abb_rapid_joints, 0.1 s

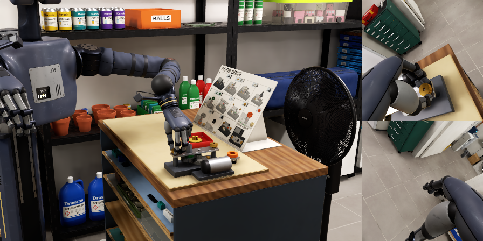R joints 3 114 15 121 97 -62 39, 454 -353 306, 0 0 -100, 100 0 0, 96, tips 15 -12 123, 21 106 124, 4 106 125, -13 107 122, -28 104 102. L joints 72 58 -79 120 54 -64 45, 513 181 94, 0 1 -100, -93 37 0, 18, tips 15 -30 124, 24 -63 125, 6 -63 125, -10 -40 59, -21 -40 54. Torso joints 663. Base. Camera 1283 -883 590, -55 78 -29, 82 58 0
T_ROB_R: MoveAbsJ [2.8,113.5,14.5,120.7,96.8,-61.8,39.0], vmax, fine, tool0;
T_ROB_R: g_MoveTo 96.0;
T_ROB_R: Set_thumb [14.9,-12.0,123.1];
T_ROB_R: Set_index [21.1,105.6,124.2];
T_ROB_R: Set_middle [3.9,106.3,125.3];
T_ROB_R: Set_ring [-12.5,106.7,121.6];
T_ROB_R: Set_little [-28.2,104.4,102.2];
T_ROB_L: MoveAbsJ [72.2,57.7,-79.1,120.0,54.1,-63.8,45.4], vmax, fine, tool0;
T_ROB_L: g_MoveTo 18.5;
T_ROB_L: Set_thumb [15.5,-29.8,123.5];
T_ROB_L: Set_index [24.0,-63.4,124.7];
T_ROB_L: Set_middle [5.9,-63.2,124.8];
T_ROB_L: Set_ring [-9.5,-39.8,59.2];
T_ROB_L: Set_little [-21.2,-39.8,53.9];
Set_torso [663.0];
Set_base [0.0,0.0,0.0];

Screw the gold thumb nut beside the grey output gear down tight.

T_ROB_R: MoveAbsJ [3.0,113.5,14.5,120.7,96.8,-61.9,38.9], vmax, fine, tool0;
T_ROB_L: MoveAbsJ [74.5,60.1,-81.0,114.5,72.2,-52.7,14.2], vmax, fine, tool0;
T_ROB_L: g_MoveTo 4.0;
T_ROB_L: Set_thumb [16.1,-38.8,121.2];
T_ROB_L: Set_index [22.9,-58.8,123.4];
T_ROB_L: Set_middle [5.9,-57.2,122.8];
T_ROB_L: Set_ring [-9.6,-40.9,57.1];
T_ROB_L: Set_little [-20.9,-39.9,53.2];
Set_base [0.0,-0.1,0.0];
